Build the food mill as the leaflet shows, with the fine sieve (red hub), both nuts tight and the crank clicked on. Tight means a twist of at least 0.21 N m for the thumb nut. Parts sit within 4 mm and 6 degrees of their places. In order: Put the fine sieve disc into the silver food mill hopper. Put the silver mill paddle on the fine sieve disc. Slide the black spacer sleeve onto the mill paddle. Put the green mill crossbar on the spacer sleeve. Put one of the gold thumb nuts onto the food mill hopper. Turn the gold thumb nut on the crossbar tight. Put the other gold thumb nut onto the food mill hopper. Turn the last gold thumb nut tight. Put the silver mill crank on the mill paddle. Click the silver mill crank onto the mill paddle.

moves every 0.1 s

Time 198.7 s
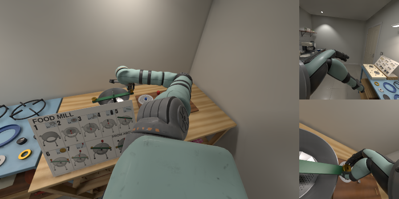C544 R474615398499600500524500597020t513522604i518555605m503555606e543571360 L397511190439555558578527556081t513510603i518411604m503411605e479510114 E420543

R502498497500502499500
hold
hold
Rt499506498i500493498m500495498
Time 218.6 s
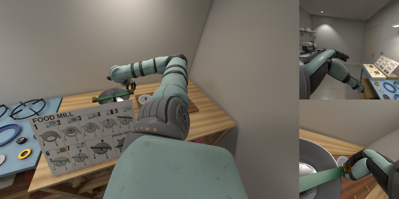C544 R474615398500600500551500586020t512524604i518556605m503557605e533551366 L397511190440554558578527556081t513510603i518411604m503411605e479510115 E420543

Rt502507498i500493498
R501498498500498499500t500503500i500498500m500499500
R500498498500493499500t499500500i500501500m500501500
R500499498500485500500t499499500i500501500m500502500
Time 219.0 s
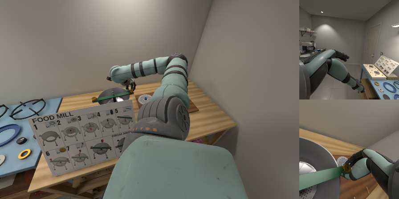C544 R473615398500600500547500588022t512523605i518557606m503558606e534552366 L397511190439554558578527556081t513510603i518411604m503411605e479510115 E420543

R501499498500469500500t499498500i500502500m500502500
R501498499500455500500t500497500i500502500m500502500e540534480
R502498499500449500500t500494500i500504500m500504500
R502498499501448500500
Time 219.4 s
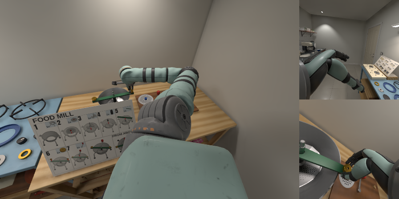C544 R473615397501600499489501599028t512520605i518560606m503561606e549565358 L397511190439554558578527556081t513510603i518411604m503411605e479510115 E420543

R501498499501447501500
R500498499501447501500t501499500m500499500
R501499500501448501500i500500499
R501499501500448500500
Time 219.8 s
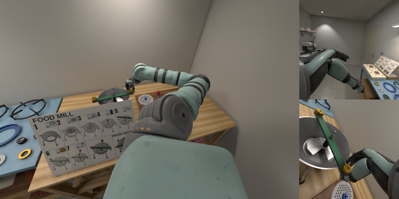C544 R474615397501600500421501562033t512517605i518562606m503562606e558568352 L397511190439554558578527556081t513510603i518411604m503411605e478510115 E420543

R501499501500448500500
R500498500499448501500e482514509
R499498500499447501500
R498498500499449501500
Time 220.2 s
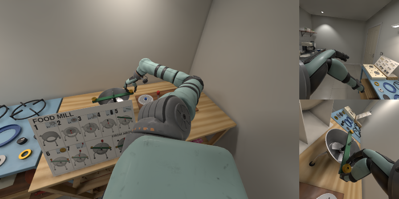C544 R474616397501600500401501487033t513517605i518562605m503562606e551572355 L397511190439554558578527556081t513510603i518411604m503411605e478510115 E420543

R498498500500462500500
R498498499500476500500
R498498498500488500500
hold
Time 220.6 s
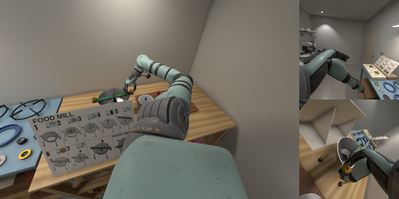C544 R474616397500600500414500449033t513517605i518562605m503562606e543571360 L397511190439554558578527556081t513510603i518411604m503411605e479510115 E420543

R500497499
hold
Rt500503500i500498501m500496500
Rt500506500i500496501m500494500
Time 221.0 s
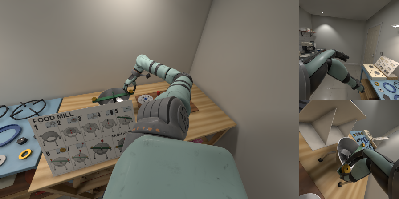C544 R474616397500600500414500449032t513517605i518562605m503561606e543571360 L397511190439554558578527556081t513510603i518411604m503411605e478510115 E420543

R500499499i500496500m500494500
R500499499500501500500t500500499i500494500m500494500
Rt500499500i500494500m500494500
R500498499500502500500i500494500m500499500
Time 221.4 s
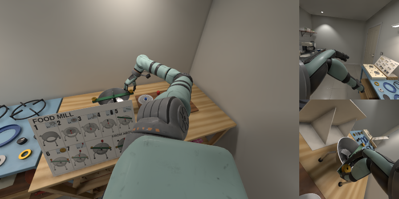C544 R474616397500600500414500450024t513519604i518556606m503554606e543571360 L397511190439554558578527556081t513510603i518411604m503411605e478510115 E420543

R500498499500503500500i500494500
R500498499500507500500t500504499i499497499m501497498
R500499500500514500500t501508498i499495498m501495498
R500499500500531499500i499496498
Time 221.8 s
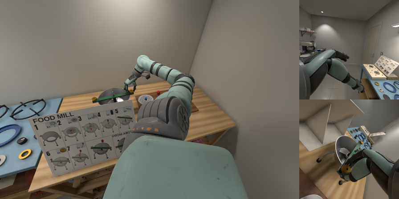C544 R474616397500600500408500461022t513519604i518553606m504553605e546572359 L397511190439554558578527556081t513510603i518411604m503411605e479510115 E420543

R500498500500547499500i500495498
R501498500500553501500t500508499m500495499
R501498500500554501500t500509498i500493498e523496485
R500498500500555501500t500510498m500494498e512500491
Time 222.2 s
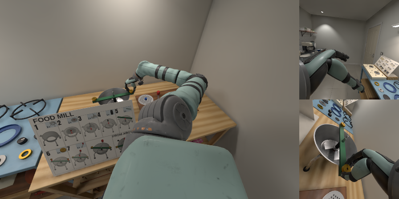C544 R474616398501600499406501535021t513521604i518554605m504554606e557569353 L397511190439554558578527556081t513510603i518411604m503411605e479510115 E420543

R500499500501555500500i499492498
R500499500501555500500t501510498
R501499500500555500500
R501499500500555500500
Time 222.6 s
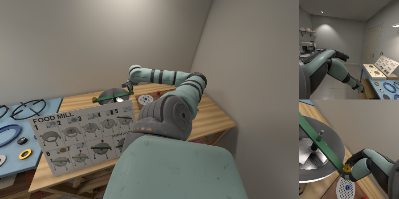C544 R473616398500600499463501593020t513521604i518553605m503554606e554567355 L397511190439554558578527556081t513510603i518411604m503411605e479510115 E420543

R501499499501552499500
R501498499501532499500
R501498499501511499500
Rt501508498i499494498
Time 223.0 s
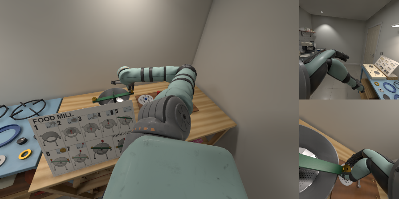C544 R474616398500600500511500599020t513521604i518553605m503553606e545562361 L397511190439555558578527556081t513510603i518411604m503411605e479510115 E420543

Rt501506498i499495498m500495498
Rt501505499i500496499m500496499
Rt500502500i500498500m500499500
R500498499500498500500t499500500i501500500m500501500
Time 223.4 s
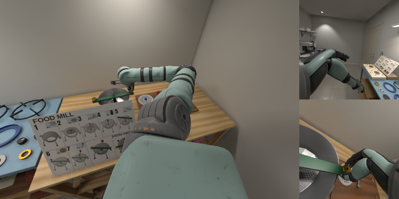C544 R474616398500600500511500599021t513520604i518554606m503553606e544561361 L397511190439554558578527556081t513510603i518411604m503411605e479510115 E420543

R500498499500493500500t499499500i500501500m500502500
R500498499500485500500t499499500i500502500m500502500
R500499498500469500500t500498500i500502500m500503500
R500499498500454500500t500495500i500507500m500507500
